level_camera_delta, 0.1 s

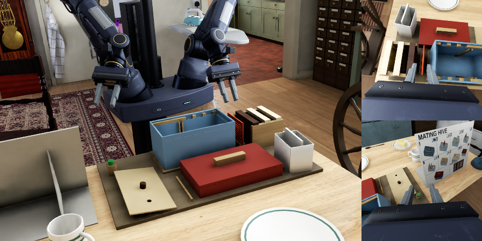R -261 364 1053, -18 61 -77, -98 -11 14, 40. L 145 430 1200, 19 83 -53, -94 0 -34, 26. Camera 1364, -3 39 92, 100 7 0

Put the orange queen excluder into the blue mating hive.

R502524486513514496500 L500501500501499500500
